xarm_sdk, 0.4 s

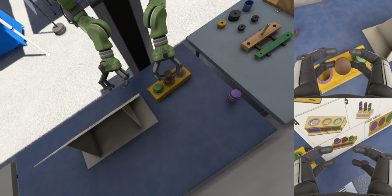R 371 -248 119, 59 -31 -74, -46 -89 0, 42, tips 18 -29 131, 18 29 130, -18 29 131, -18 -29 131. L 472 -18 107, 62 -23 -75, -35 -94 0, 24, tips 18 20 130, 18 -20 130, -18 -24 132, -18 24 132. Base. Camera 755 -153 655, -43 0 -90, 49 84 -23
right.set_servo_cartesian([371.5, -247.6, 119.1, -179.8, -42.0, -27.7])
right.set_gripper_position(283)
right.move_thumb(18.5, -29.1, 130.7)
right.move_index(18.4, 28.8, 130.3)
right.move_middle(-18.4, 28.8, 130.7)
right.move_ring(-18.4, -28.8, 130.8)
left.set_servo_cartesian([471.8, -17.9, 107.3, -180.0, -41.8, -20.6])
left.set_gripper_position(162)
left.move_thumb(18.1, 20.3, 130.4)
left.move_index(18.4, -19.7, 130.4)
left.move_middle(-18.4, -24.2, 132.2)
left.move_ring(-18.4, 24.1, 132.3)
base.move(0.0, 0.0, 0.0)

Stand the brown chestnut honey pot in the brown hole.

right.set_servo_cartesian([371.6, -247.4, 119.1, -179.8, -42.0, -27.7])
right.set_gripper_position(284)
right.move_thumb(18.5, -29.7, 131.0)
right.move_index(18.4, 29.3, 130.4)
right.move_middle(-18.4, 29.1, 130.8)
right.move_ring(-18.4, -28.9, 130.9)
left.set_servo_cartesian([470.9, -17.7, 103.8, -180.0, -41.8, -20.6])
left.set_gripper_position(161)
left.move_thumb(18.1, 19.6, 131.2)
left.move_index(18.4, -20.0, 130.6)
left.move_middle(-18.4, -8.0, 123.9)
left.move_ring(-18.4, 8.1, 123.7)
base.move(-0.1, -0.1, 0.0)
